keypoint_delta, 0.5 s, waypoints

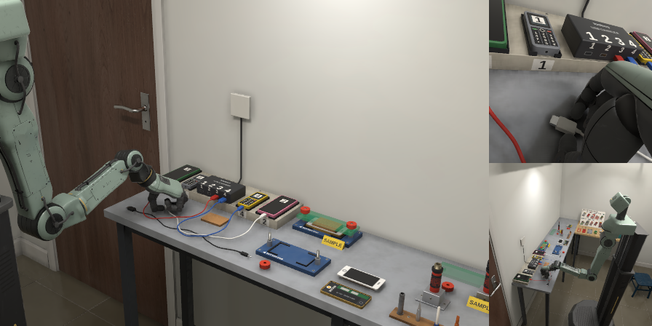R -251 931 1828, -6 98 20, 96 0 27, 12, tips 22 34 128, 24 79 130, 8 52 89, -13 48 80. Base. Camera 1728, 0 38 92, 100 0 0

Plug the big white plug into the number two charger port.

R500502500508500502492500498t500504501i501491500m500500500r500500499 B500500500
